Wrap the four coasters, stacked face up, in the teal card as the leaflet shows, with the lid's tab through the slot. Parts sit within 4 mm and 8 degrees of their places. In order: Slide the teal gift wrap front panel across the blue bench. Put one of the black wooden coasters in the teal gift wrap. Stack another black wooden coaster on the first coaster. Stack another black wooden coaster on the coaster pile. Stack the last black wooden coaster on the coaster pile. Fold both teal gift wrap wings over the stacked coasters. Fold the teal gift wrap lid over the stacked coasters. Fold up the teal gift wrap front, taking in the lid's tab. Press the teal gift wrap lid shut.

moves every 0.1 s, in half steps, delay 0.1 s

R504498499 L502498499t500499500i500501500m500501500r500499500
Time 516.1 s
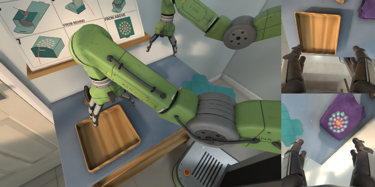C551 R528600408496600498404497529126t518426647i518574647m482574647r482426647e594560370 L474600313500600501584500554126t518574647i518426647m482426647r482574647e540566284

R522514517512498495500t500506500i500494500m500494500r500506500 L483500472490510505500t500494500i500506500m500506500r500494500
R549540546532496491500t500512500i500489500m500489500r500511500 L452504428473524513500t500488500i500512500m500512500r500488500
R571554563546492486500t500511500i500489500m500489500r500511500 L432504397460532517500t500489500i500512500m500512500r500488500
R584548570551490482500t500509499i500489499m500489499r500510499 L423500386451538517500t500491500i500511500m500511500r500489500
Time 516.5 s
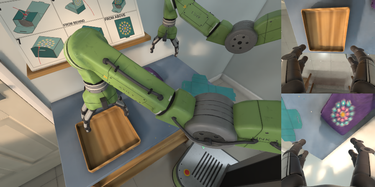C551 R535606415500599512404497526114t518435647i518565647m482565647r482435647e597563369 L467601303494599489589511544114t518565647i518435647m482435647r482565647e539566283

R587534571554490478500t500506500i500496500m500496500r500504500 L420492383448542514500t500494500i500511500m500511500r500489500
R587522571559488478500t500504500i500496500m500496500r500504500 L418482382444544513500t500495500i500511500m500511500r500489500
R587504567559486476500t500499501i500493501m500493501r500507501 L417472384441546510500t500495500i500511500m500511500r500489500
R586486563560484472500t500508502i500478501m500478501r500522501 L416462388440550507500t500493500i500511500m500511500r500489500
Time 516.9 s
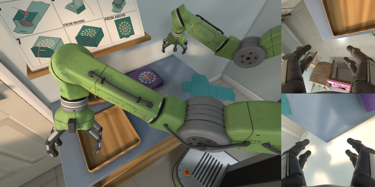C551 R552612431512586549402503518100t518443647i518558647m482558647r482442647e608575362 L448599278477588458596529507092t518557647i518448647m482448647r482552647e534566281

R584466556563482470500t500501500i500500499m500500499r500500499 L414452396436550504500t500492500i500511500m500511500r500489500
R576450545563480469500t500509500i500492500m500492500r500508500 L414446404433550501500t500491500i500512500m500512500r500488500
R568436532562478466500t500497499i500511499m500511499r500489499 L412438416428552498500t500491500i500512500m500512500r500488500
R556424521563476464500t500497499 L413434429427554493500t500491500i500512500m500512500r500488500
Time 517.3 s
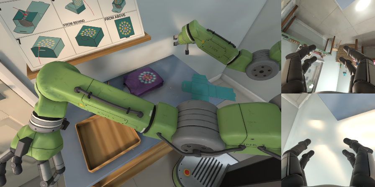C551 R569604443518554582402519509084t518448648i518548647m482548647r482452647e621585353 L429589256457562435590521461069t518547647i518462647m482462647r482538647e530566279

R544414507563474462500 L412432445424554490500t500492500i500512500m500512500r500488500
R531406493562472460500 L414432458422554488500t500490500i500513500m500513500r500488500
R517404478560470457500 L417434478420554487500t500488500i500511500m500511500r500489500
R504404464559468455500 L419438491419554485500t500488500i500506500m500506500r500494500
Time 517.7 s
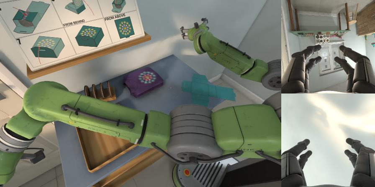C551 R577584444508510599410543503097t518444647i518556647m482556647r482444647e636590344 L409574244435529430568481429043t518535647i518476647m482476647r482524647e526565275

R492410450558468452500i500501500m500501500 L422446510417554484500t500487500i500504500m500504500r500496500
R481418438556468450500 L428456525417554484500t500496499i500506498m500506498r500494498
R469432428556468445500 L436466540415554484500t500489496i500518493m500518493r500482493
R461446420552468444500 L445480553415552484500t500496500i500500499m500500499r500499500
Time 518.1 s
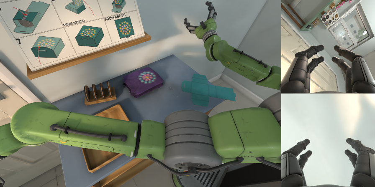C551 R573565432482473595430571507097t518443647i518557647m482557647r482443647e650592336 L392563248413503450535432435024t518523646i518483646m482483646r482517646e523564271

R454462414548468443500 L454494564415554484500t500492498i500507498m500507498r500493498
R451478411547468441500 L465506571415554484500t500502502i500491504m500491504r500509504
R451500411545470438500 L478522575418556487500t500501501r500506502
R455518412541472437500 L489534580420556489500i500493502m500493502r500507502
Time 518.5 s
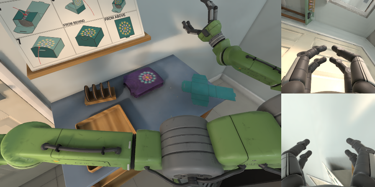C551 R562558414447459575462590522098t518443647i518557647m482557647r482443647e661591330 L382563262401495487508402481015t518517646i518487645m482487645r482513646e521562268

R460534415538474436500 L504548578419558491500
R465550421536476435500 L519558578421560492500
R472564431536478433500 L532564574424560495500
R480572440532482432500 L544570569430562496500
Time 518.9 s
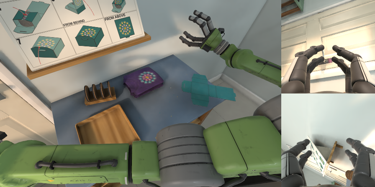C551 R553567396420474554500590543098t518443647i518557647m482557647r482443647e669589325 L382574280404506528505407535021t518518647i518482646m482482646r482518647e520562264

R493582452530484434500 L558576559432564497500
R504586464527488435500 L567578549436564498500
R516588475525492435500 L577580541440566499500
R527588487525496436500 L585578531444566500500
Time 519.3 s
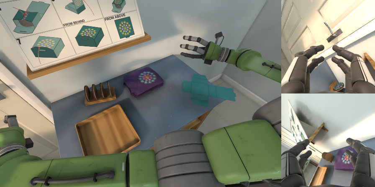C551 R551586387410505543534570562098t518443647i518557647m482557647r482443647e674587322 L395591293424529559528433568021t518518647i518482646m482482646r482518647e519562261

R538586499524498438500 L592576521450566500500e491496489
R545580509522500440500 L595570511454566501500e491494489
R553572518521504444500 L596564501458566500500e490490491
R558564523520506445500 L596558493460564501500
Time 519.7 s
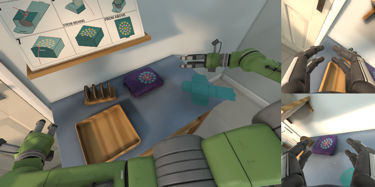C551 R559605388419536546558537572098t518443647i518557647m482557647r482443647e677587321 L414608297455552573561459567021t518518647i518482646m482482646r482518647e518562259

R561554526517506449500 L592552485465562500500
R562544529516508453500 L587544480469560499500
R548530522512508466500 L565530484480544498500
R524514511507504483500 L536512492490524499500
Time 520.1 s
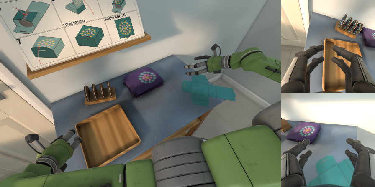C551 R572616393438555556569505572098t518443647i518557647m482557647r482443647e678586320 L433620293485569571586473544021t518518647i518482646m482482646r482518647e518561258

R510504503502502494500 L515502498
hold
hold
R502500501500500500500
hold
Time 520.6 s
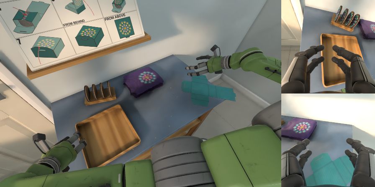C551 R574618394441557557570500571098t518443647i518557647m482557647r482443647e678586320 L436621293490571570588474539021t518518647i518482646m482482646r482518647e517561258

hold
hold
R504498499 L506496500
hold
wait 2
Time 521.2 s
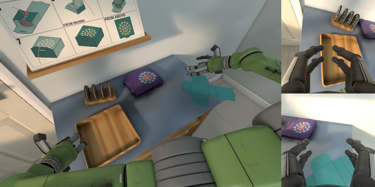C551 R574617394441557557570500571098t518443647i518557647m482557647r482443647e678586320 L436621293490571570588474539021t518518647i518482646m482482646r482518647e518561258

L502496501
hold
B499505495
B497514487
B495524478
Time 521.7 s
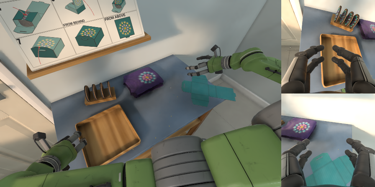C551 R575618394442557558571500571098t518443647i518557647m482557647r482443647e678586319 L436620294491571569589474538021t518518647i518482646m482482646r482518647e517561258

B493533470
B492541463
B491548457
B490552452
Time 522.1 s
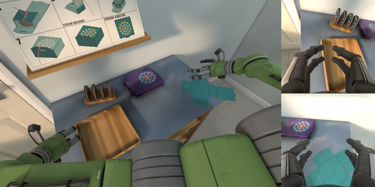C551 R577617386448557563577500564098t518443647i518557647m482557647r482443647e673586304 L429620299497571570592474530021t518518647i518482646m482482646r482518647e508561256

B489556448
B489558446
B490558447
B490557448
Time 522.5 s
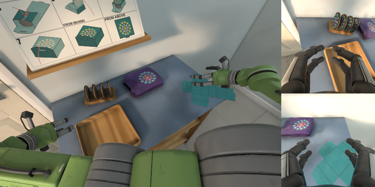C551 R578617373458557570586500551098t518443647i518557647m482557647r482443647e661586278 L419620310508571570595474515021t518518647i518482646m482482646r482518647e491561255

B490555450
B490550454
B491545459
B492537465
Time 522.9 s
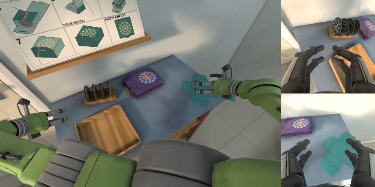C551 R577617361468557576592500538098t518443647i518557647m482557647r482443647e646586255 L411621321518571568596474502021t518518647i518482646m482482646r482518647e474561257

B494528473
B496519482
B498511491
R506500502
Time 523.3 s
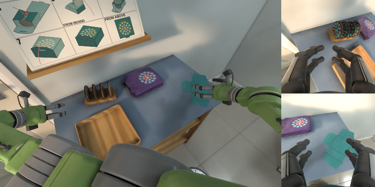C551 R577617355474557578595500532098t518443647i518557647m482557647r482443647e636586242 L407621328523571566596474495021t518518647i518482646m482482646r482518647e465561259

hold
hold
hold
hold
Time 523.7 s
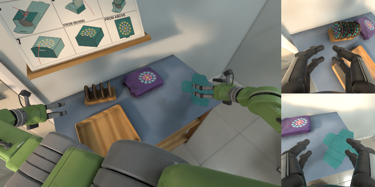C551 R577618355474557578595500532098t518443647i518557647m482557647r482443647e635586242 L408620328523571566596474495021t518518647i518482646m482482646r482518647e464561259

hold
hold
hold
hold
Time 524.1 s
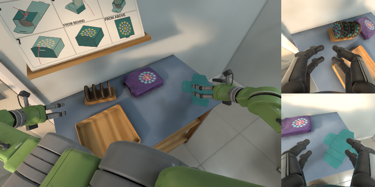C551 R577617355474557578595500532098t518443647i518557647m482557647r482443647e635586242 L407621328523571566596474495021t518518647i518482646m482482646r482518647e464561259

R504504509497492497500
R505510520493480494500
R504518537490466491500
R504522551488454490500
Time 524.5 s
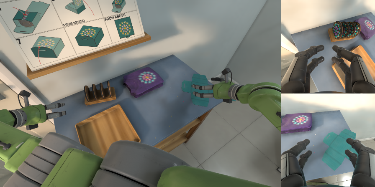C551 R577619358469561573591498541098t518443647i518557647m482557647r482443647e632587242 L408620328523571566596474495021t518518647i518482646m482482646r482518647e464561259

R504524557488446490500
R504526557490444491500
R504526557492444493500
R504524557493444496500
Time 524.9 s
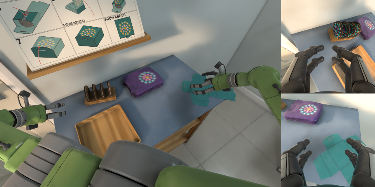C551 R577626369449569552569497572098t518443647i518557647m482557647r482443647e620591258 L407621328523571566596474495021t518518647i518482646m482482646r482518647e464561259

R504524557494442498500
R505524554494446498500
R505518541496460501500
R503510526498474501500
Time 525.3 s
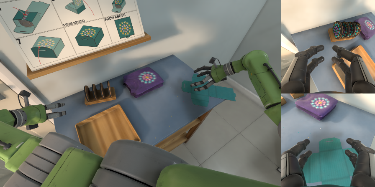C551 R577631381434571526536499593098t518443647i518557647m482557647r482443647e618590285 L408620328523571566596474495021t518518647i518482646m482482646r482518647e464561259

R501504511500486500500
R501500502
R502500499500500500500
hold
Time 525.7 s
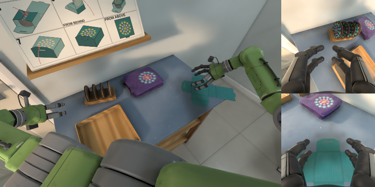C551 R577632383432571519527500596098t518443647i518557647m482557647r482443647e619588294 L408620328523571566596474495021t518518647i518482646m482482646r482518647e464561259

hold
hold
R496508501t500502500i500498500m500498500r500502500
R487518502t500506501i500492501m500492501r500508501
R476532505t500502500i500498500m500498500r500502500
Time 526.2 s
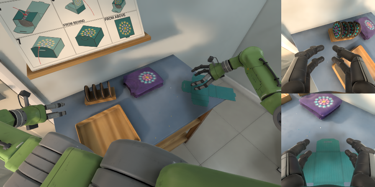C551 R576633383432571519527500596097t518444647i518557647m482557647r482444647e619588294 L408620328523571566596474495021t518518647i518482646m482482646r482518647e464561259

R467542507t500499500i500501500m500501500r500499500
R474538505
R485526502
R496516501
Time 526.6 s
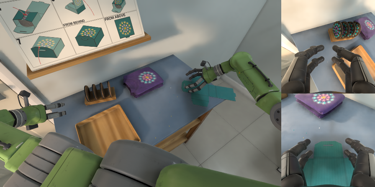C551 R570641385432571519527500596094t518445647i518555647m482555647r482445647e617587296 L408620328523571566596474495021t518518647i518482646m482482646r482518647e464561259

R498510499
R500504500
R501504498
hold
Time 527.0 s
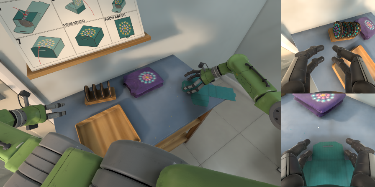C551 R569643385432571519527500596095t518445647i518555647m482555647r482444647e617587297 L408620328523571566596474495021t518518647i518482646m482482646r482518647e464561259

Rt500503500i500499500m500498500r500502500
Rt500509500i500493500m500493500r500508500
Rt500511500i500489500m500489500r500512500
Rt500500499i500500499m500499500r500502500
Rt500501500i500496500m500494500r500507501
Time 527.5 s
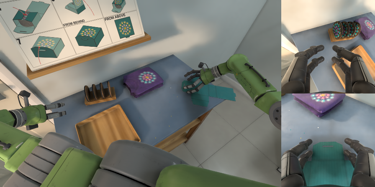C551 R569643385432571519527500596082t518452647i518550647m482552647r482447646e617587297 L408620328523571566596474495021t518518647i518482646m482482646r482518647e464561259

Rt500504500i500491500m500489500r500512500
Rt500509500i500486500m500486500r500515500
Rt500509499i500487499m500486499r500516499
Rt500507499i500491499m500486499r500515499
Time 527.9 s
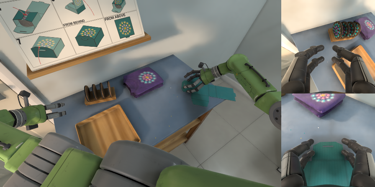C551 R569643385432571519527500596069t518457647i518541647m482546647r482452647e617587297 L408620328523571566596474495021t518518647i518482646m482482646r482518647e464561259

Rt500497500i500506500m500498500r500504500
Rm500497500r500505500
Rr500506500
R501504496i500504500m500496500
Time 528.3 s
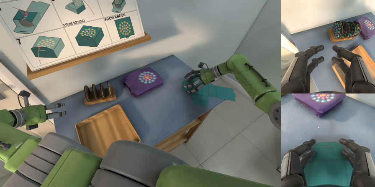C551 R569643385432571519527500596066t518458646i518540647m482546647r482452646e617587297 L408620328523571566596474495021t518518647i518482646m482482646r482518647e464561259

R495504488r500507500
R488504476500502500500m500495500r500508500
R476504460m500493500
R468504447500504500500r500507500
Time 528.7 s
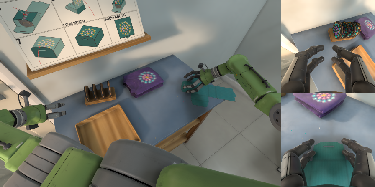C551 R568643384432571520528500596071t518457646i518544647m482549647r482454646e616588295 L408620328523571566596474495021t518518647i518482646m482482646r482518647e464561259

R465504442m500490500
R463504441500504500500
R463504441m500488499r500507500
R463504441499502502500m500487499
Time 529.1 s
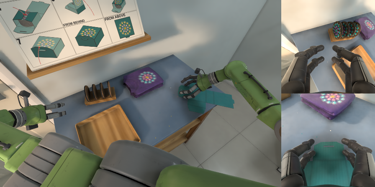C551 R561643373433571522531500595071t518456646i518544647m482549647r482455646e616591284 L408620328523571566596474495021t518518647i518482646m482482646r482518647e464561259

R465504442499504502500m500486499r500508501
R466504444m500486499
R474504455500502500500m500485499
R484504470t500496500i500504500m500488500r500506501
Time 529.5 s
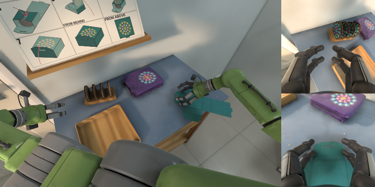C551 R553643362433571523533500594071t518456646i518544647m482548646r482454647e617592273 L408620328523571566596474495021t518518647i518482646m482482646r482518647e464561259

R492504483t500491500i500509500m500495501r500500501
Rt500487500i500513500m500500501r500495501
Rm500503501r500493501
Rt500495500m500505501r500491500
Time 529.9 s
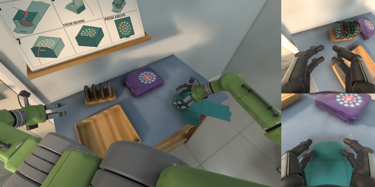C551 R550643358434571523533500594087t518448647i518551647m482547647r482453647e617592271 L408620328523571566596474495021t518518647i518482646m482482646r482518647e464561259

Rm500507501r500490500
Rm500507500r500490499
Rm500508499r500492499
Rm500508499r500494499
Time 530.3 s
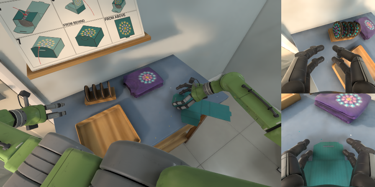C551 R550643358433571524533500594098t518443647i518557647m482551648r482445648e617592271 L408620328523571566596474495021t518518647i518482646m482482646r482518647e464561259

Rm500508499r500496499
R505502497m500505499 L504496501
R508490494m500504499 L510492509504500499500
R512476493t500497500i500503500m500506499r500496499 L517486522507500498500
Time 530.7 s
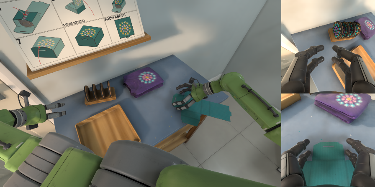C551 R550643358433571524533500594098t518443647i518557647m482558647r482440647e617592271 L408620328523571566596474495021t518518647i518482646m482482646r482518647e464561259

R519452493t500496500i500504500m500503500r500498500 L527486541512500495500
R528436489m500501500r500499500 L538492557516500494500
R539426487t500498500r500501500 L539514557518500495500
R546426484 L535534552518502497500
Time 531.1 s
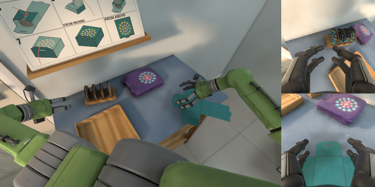C551 R554634357434571524534500594104t518440647i518560647m482562646r482437646e618592268 L413618336525565572595471493021t518518647i518482646m482482646r482518647e467563261

R537442486m500499500 L524536538513500498500
R524462490 L516524523509500498500
R514480496 L508512509
L505504504
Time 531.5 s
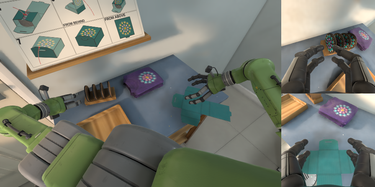C551 R561622354434571524534500594106t518439647i518561647m482561646r482439646e619591265 L418625345527557577595470489021t518518647i518482646m482482646r482518647e466561265

R504498499
hold
hold
hold
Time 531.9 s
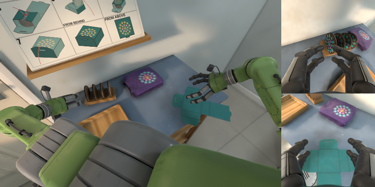C551 R562621354434571524533500594106t518439647i518561647m482561646r482439646e619591265 L418626346527557578595470489021t518518647i518482646m482482646r482518647e465561266

L510498501498492506500
L522498504496482515500
L539498509493472523500
R505498497 L546494513493466531500
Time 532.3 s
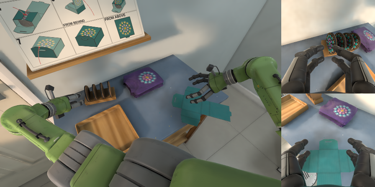C551 R562621354434571524533500594106t518439647i518561647m482561646r482439646e619591265 L420626347516561578597477498021t518518647i518482646m482482646r482518647e474569263

L548500520492464533500
L540506526495466530500
L523512530498478520500
L506520529
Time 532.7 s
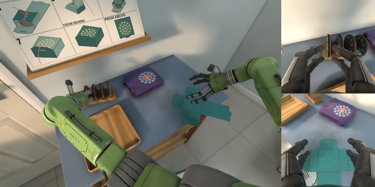C551 R562621354433571524533500594106t518439647i518561647m482561646r482439646e619591265 L428627352485565575598498522021t518518647i518482646m482482646r482518647e497582258

L498518522
L498514514t500498500i500501500m500501500r500498500
L500506506t500495500i500505500m500505500r500495500
Lr500495500
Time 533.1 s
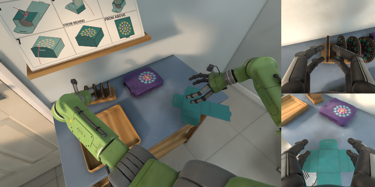C551 R562621354434571523533500594106t518439647i518561647m482561646r482439646e619591265 L427630356482564574597500523019t518517647i518482646m482482646r482517647e498582259

Lt500495500i500505500m500505500r500495500
Lt500495500i500505500m500505500r500495500
Lt500499499i500502499m500502499r500498499
Lt500495498i500507497m500507497r500492497
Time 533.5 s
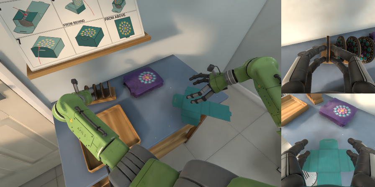C551 R562621354433571524533500594106t518439647i518561647m482561646r482439646e619591265 L428630356482564575597500523007t518511647i518488647m482488647r482512647e497582260

Lt500491496i500513494m500513494r500487494
R501498498t500499500i500501500m500501500r500499500 Lt500489495i500515493m500516493r500484493
R489490501496494501500 L502486499t500490496i500515494m500515494
R471478506489486501500i500501500 L501474496
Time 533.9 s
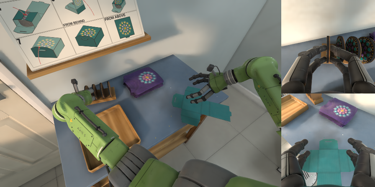C551 R562621354433571523533500594107t518438647i518561647m482561646r482438646e619591265 L428630356482564574597500523004t518510645i518490645m482490645r482510646e497582260

R446460513481474501500 L503458484499504502500
R422446517473462500500 L504446466499508502500
R411436520468456501500 L506448437501516504500
R405432518466454503500 L507454412503524505500
